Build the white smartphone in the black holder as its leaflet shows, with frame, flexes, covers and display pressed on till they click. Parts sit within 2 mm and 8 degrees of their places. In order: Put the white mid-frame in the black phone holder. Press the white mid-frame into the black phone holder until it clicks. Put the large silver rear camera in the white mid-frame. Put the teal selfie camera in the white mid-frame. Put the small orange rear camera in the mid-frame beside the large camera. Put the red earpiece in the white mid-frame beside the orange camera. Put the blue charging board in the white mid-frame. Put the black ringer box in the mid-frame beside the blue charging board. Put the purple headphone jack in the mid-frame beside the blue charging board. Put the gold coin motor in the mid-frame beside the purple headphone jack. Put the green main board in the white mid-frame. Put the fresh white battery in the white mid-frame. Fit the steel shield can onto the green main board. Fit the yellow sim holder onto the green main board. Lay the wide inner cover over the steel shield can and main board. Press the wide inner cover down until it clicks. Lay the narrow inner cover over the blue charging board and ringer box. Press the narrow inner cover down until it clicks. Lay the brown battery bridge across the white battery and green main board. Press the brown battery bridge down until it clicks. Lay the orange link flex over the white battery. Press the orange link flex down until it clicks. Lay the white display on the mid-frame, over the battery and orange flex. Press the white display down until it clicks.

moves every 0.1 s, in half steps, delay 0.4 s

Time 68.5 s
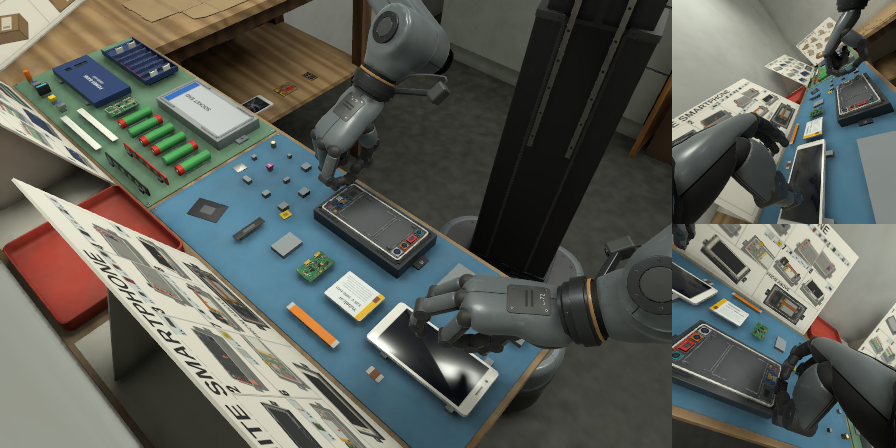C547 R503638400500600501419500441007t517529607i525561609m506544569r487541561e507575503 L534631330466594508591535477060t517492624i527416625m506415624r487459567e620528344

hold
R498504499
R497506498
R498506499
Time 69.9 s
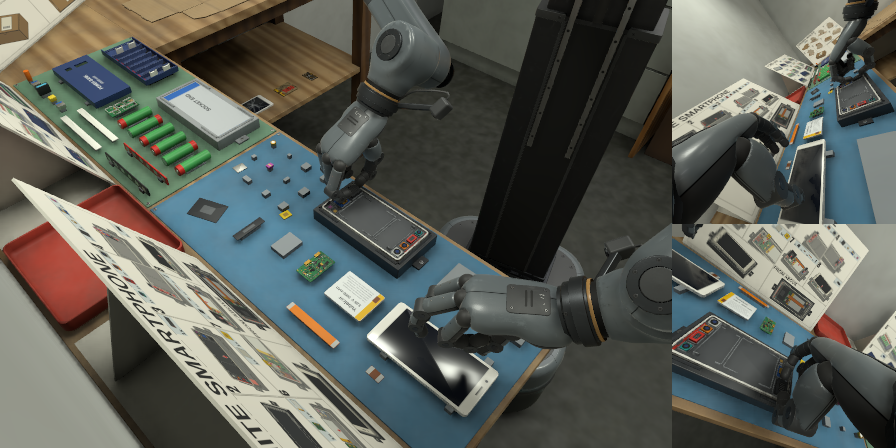C547 R504643400500600501419501441007t517529607i525561609m506544569r487541561e508577502 L534631330466594508591535477060t517492624i527416625m506415624r487459567e620528344

Rt500499500i500504500m500500502r500499502
R500498500t500503500i500499500m500500506r500499506
R500486500t501502500i500497499m500500505r500499505
R496472502t501502499i500496498m500500501r500500501
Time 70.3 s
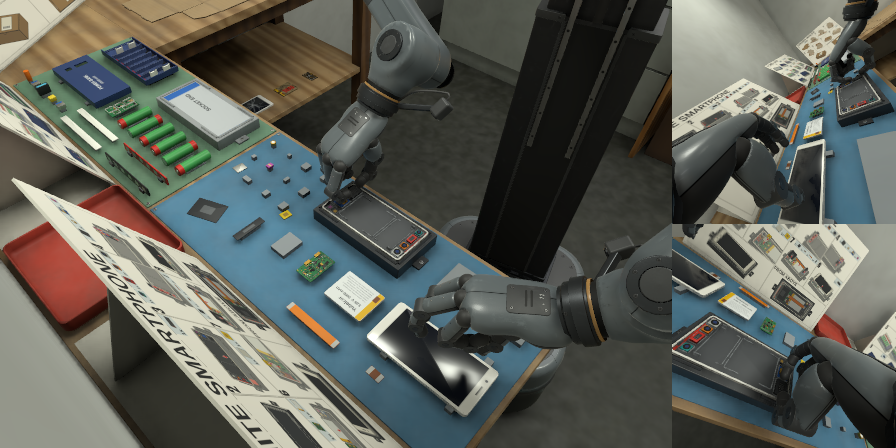C547 R504643400500600501419501441008t517528608i525562609m506544569r487541561e508577501 L534631330466594508591535477060t517492624i527416625m506415624r487459567e620528344

R481464512t500502499i500497499m500500497r500500498
R464464523t500501500i500501500m500500501r500500501
R443478534t500501500i500499500m500500501r500500501e477452535
R429494542i500501501m500500503r500500502e477442540
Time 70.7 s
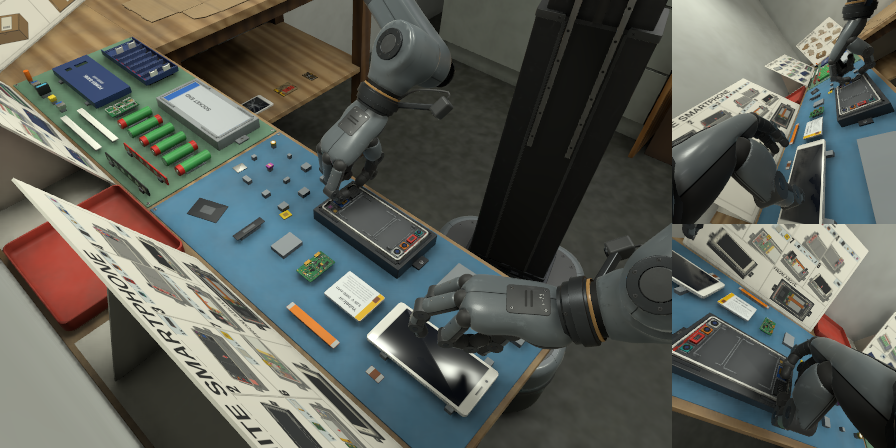C547 R504642400500600501419501441008t517528608i525562609m506544574r487540566e508577502 L534631330466594508591535477060t517492624i527416625m506415624r487459567e620528344

R420500546i500499500e480440539
R416500548t500502500i500498500m500500498r500500498e483440537
R419502548i500501500m500500501r500500501e485442533
R424504546t499501501m500500501r500500501
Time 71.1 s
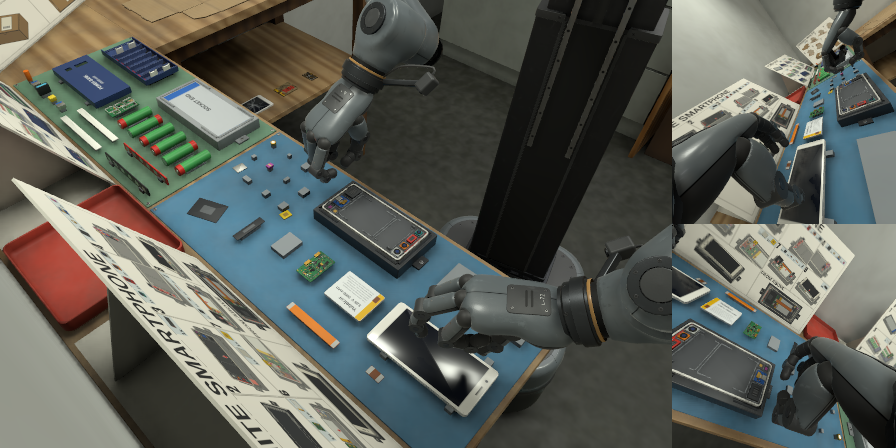C547 R497635404500600501419501441006t518530607i525561608m506543573r487540566e504570507 L534631330466594508591535477060t517492624i527416625m506415624r487459567e620528344

R439518537
R457532526
R479536513
R494532503
